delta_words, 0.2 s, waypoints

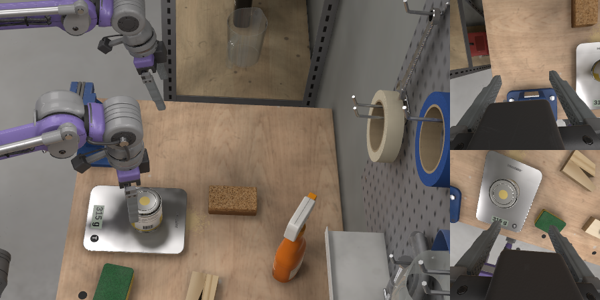R -127 1190 748, 0 100 1, 24 1 -97, 80. L -80 1217 1052, 26 97 0, -1 0 -100, 80. Camera 1396, 4 81 59, 100 -5 0

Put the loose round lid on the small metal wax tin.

R left 2 up 4 near 4 tipaway 0 L right 1 up 1 tipaway 0
